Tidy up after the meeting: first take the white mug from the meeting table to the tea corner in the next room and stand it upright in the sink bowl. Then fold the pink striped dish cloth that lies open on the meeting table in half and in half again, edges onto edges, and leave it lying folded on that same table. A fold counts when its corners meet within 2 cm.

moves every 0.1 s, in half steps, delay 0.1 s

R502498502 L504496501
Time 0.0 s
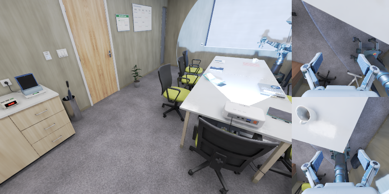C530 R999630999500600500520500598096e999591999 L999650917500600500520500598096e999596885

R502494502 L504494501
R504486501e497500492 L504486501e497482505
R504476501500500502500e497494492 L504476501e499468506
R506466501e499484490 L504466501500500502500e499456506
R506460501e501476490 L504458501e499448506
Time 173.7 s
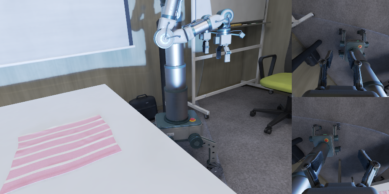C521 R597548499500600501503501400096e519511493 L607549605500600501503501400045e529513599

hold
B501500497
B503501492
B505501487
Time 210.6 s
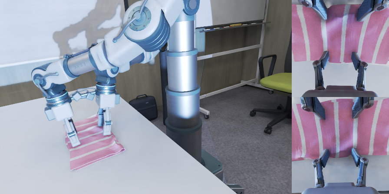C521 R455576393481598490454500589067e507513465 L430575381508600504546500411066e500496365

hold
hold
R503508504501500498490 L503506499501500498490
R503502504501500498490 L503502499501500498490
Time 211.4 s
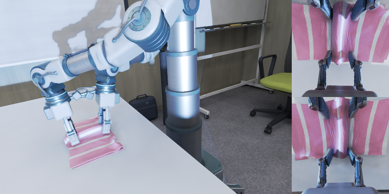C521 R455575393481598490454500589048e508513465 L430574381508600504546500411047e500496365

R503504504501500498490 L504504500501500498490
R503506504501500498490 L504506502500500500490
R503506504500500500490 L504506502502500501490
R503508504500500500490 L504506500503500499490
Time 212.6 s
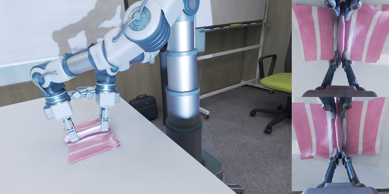C521 R455575393481598491455500589007e508513465 L430574381508600504546500411007e500496365

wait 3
R504506502 L504504500
R504504502 L504502500
R504502502 L503500499
R504498502 L503496499
R504490502 L503488499501500498495
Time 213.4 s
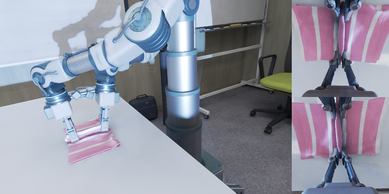C521 R455575393482598491455500589007e508513465 L430574381508600504546500411006e501496364

R504478502 L502476501
R502466501 L502464501
R504460502 L504460502
R503462499 L502462501
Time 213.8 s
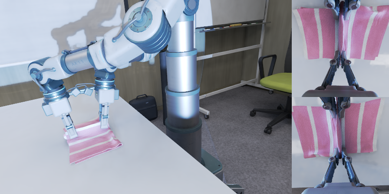C521 R455572393482598491455500589007e509513466 L430571381509599505546500411003e502496363

R503472499 L502472501
R502480501 L500480500
hold
hold
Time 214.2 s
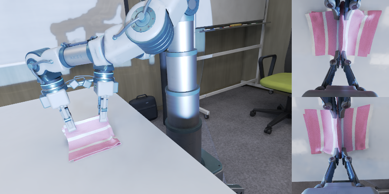C521 R455565393482598491455500589007e510513465 L430564381509599505546500411003e502497360

hold
hold
R500490500 L501490503
R500480500 L499480502
R500464500 L500464500e501500498
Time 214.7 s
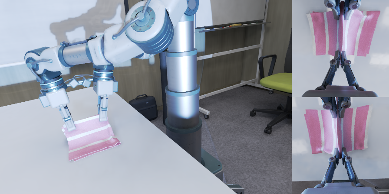C521 R455564393482598491455500589007e510513465 L430563381509599505546500411003e502496360

R500450500 L498450499
R497440501500498500500 L498440499500498500500
R496434500500496500500 L495434497500496500500
R488438501500490500500 L493436492500490500500
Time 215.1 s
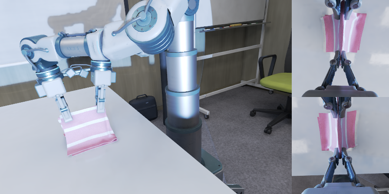C521 R455556393482598490455500589007e509513464 L430556381509599505546500411003e503496359

R479446501500480500500 L490444488500480500500
R467458504502468501500 L486458479500468500500
R457468505502458501500 L481470475500458500500
R448476505500450500500 L480478472499450497500
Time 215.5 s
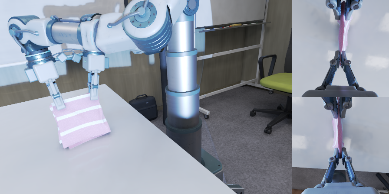C521 R450543393483598488442500581007e503513463 L428543378507600506558501419003e501494356

R445484504500448500500 L480484472498446499500
R443490503500446500500 L482490473498446499500
R442492500500446500500 L484494474499446502500
R441494497498446499500 L486496475499446502500
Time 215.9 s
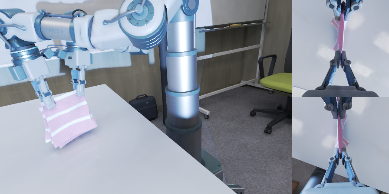C521 R440541393488598483418500558007e488512465 L424540372506599509582500443003e499493357

R440496495500446500500 L487498478500446500500
R438496494500446500500 L487498480498446499500
R437496491499446502500 L487498482497446501500e494500517
R438496489497448501500 L487498485497446501500
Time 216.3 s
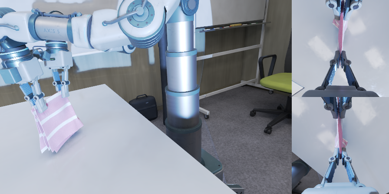C521 R425540392497598480401500515006e471508466 L419539366502599510599500485003e499493358

R440496486500448500500 L490498488499446502500
R445498486499448502495 L491498491499448502500
R454500488498452504500 L496500494498452504500
R475508496497462510500 L510506503496462507500
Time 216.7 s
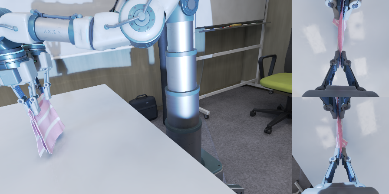C521 R412540389506598480403501476004e456500464 L417540364497599510597501524003e499494361

R497516505496474513500 L524516510494474513500
R523526516493486519500 L539524515491486518500
R542532523490494524500 L548532520489494521500
R554536527488498528500 L554536522486498524500
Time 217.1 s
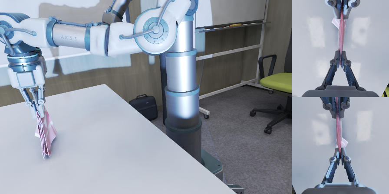C521 R410544389502597477410491456003e455500467 L420543366486599505589510544003e507501364

R555538529487500527500 L556538523485500526500
R553540529486500529500 L554540522486500529500
R551542528488502530500 L554540522486500529500
R551540528488502530500 L554540522484502528500
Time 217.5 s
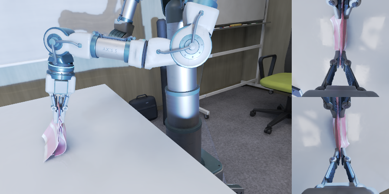C521 R420552394483593468415470457003e468509482 L431551371468594495585531543003e528511367

R550540525486500529500 L550540520484502528500e593518520
R548540524486500529500 L548538520484502528500
R546538525486502529500 L547538521485500526500
R546534525487502527500 L546536520487500527500
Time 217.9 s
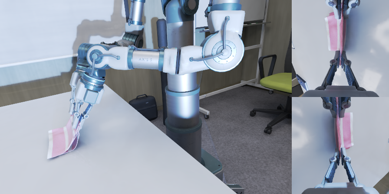C521 R430561399465584459423449461003e482513495 L441560376449585486576552539003e548515371

R544532524488502525500 L546534520488502525500
R545528522488500523500 L547530519488502521500
R545522522490500520500 L545524518489500517500
R541516520493502514500 L540516518491500513500
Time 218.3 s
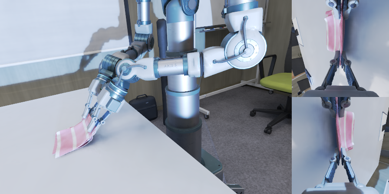C521 R439568404451573452433433467003e496513502 L450567380435573479566567534003e562515376

R536510518495502511500 L535512515493502510500
R527506513496500507500 L526508511495502506500
R518502509497500505500 L517504506
L508502502499500502500
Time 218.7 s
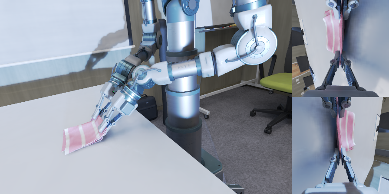C521 R446571407446567449439427470003e506513505 L457570384430567476560574530003e570514380

R505498503
hold
hold
R504496502500502500510 L504498500498500499510
